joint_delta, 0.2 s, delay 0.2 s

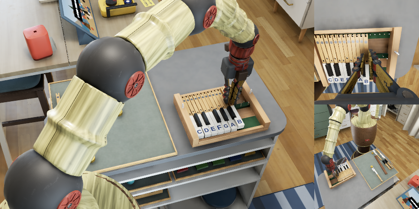R joints 37 54 24 57 0 46 125, 619 -441 784, 0 1 -100, 29 -96 -1, 11. Torso joints 252. Base. Camera -278 -196 1754, 66 1 -75, 2 -100 1

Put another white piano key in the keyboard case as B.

R500501503501500492500515
